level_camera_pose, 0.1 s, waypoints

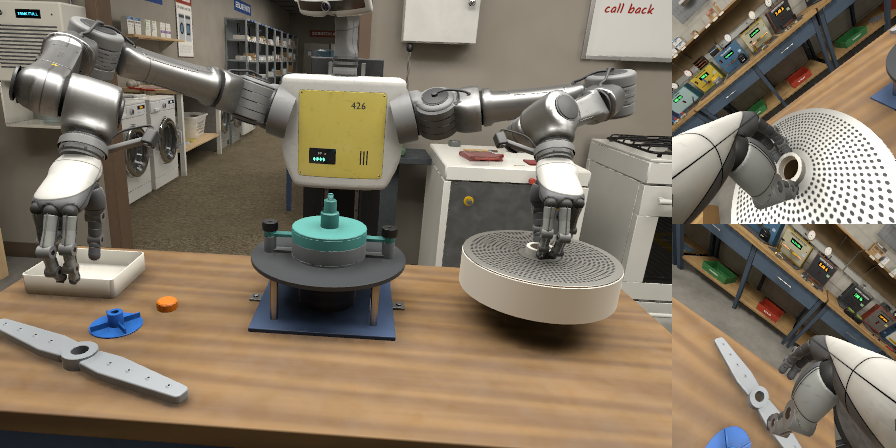R -347 281 654, 0 100 0, -6 0 -100, 61, tips 12 12 134, 26 90 136, 7 89 136, -11 43 71. L 364 286 800, 0 100 0, 6 0 100, 36, tips 14 -23 134, 26 -76 136, 6 -74 135, -11 -47 60. Base. Camera 1245, 1 31 95, 100 -4 0
R413570413500600500494500400061t500500500i500500500m500500500r500500500 L591571450500600500506500600036t500500500i500500500m500500500r500500500 B500500500

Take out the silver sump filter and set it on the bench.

R413570413500600500493500400062t500499500r500500499 L593586450500600500506500600022t504458484i497524492m500520492r500501500
